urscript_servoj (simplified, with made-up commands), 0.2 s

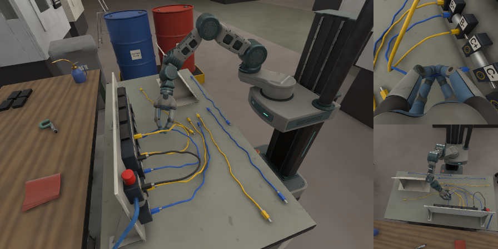R joints 61 -52 50 89 -46 17 71, 651 13 77, 31 65 -69, 63 -69 -36, 0, tips 0 -8 160, 10 0 160, 0 11 159, -11 0 160. Torso joints 583. Base. Camera 693 653 632, -18 -74 -65, -96 28 -6
servoj([1.0559, -0.9004, 0.8809, 1.5484, -0.8083, 0.2978, 1.2404])
rq_move(255)
set_thumb([0.000, -0.008, 0.160])
set_index([0.010, 0.000, 0.160])
set_middle([0.000, 0.011, 0.159])
set_ring([-0.011, 0.000, 0.160])
set_torso([0.583])
set_base([0.000, 0.000, 0.0000])

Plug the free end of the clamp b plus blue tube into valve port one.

servoj([1.0825, -0.9137, 0.8547, 1.6115, -0.7755, 0.2479, 1.2825])
set_thumb([0.000, 0.010, 0.149])
set_index([-0.015, 0.000, 0.145])
set_middle([0.000, -0.011, 0.146])
set_ring([0.013, 0.000, 0.145])
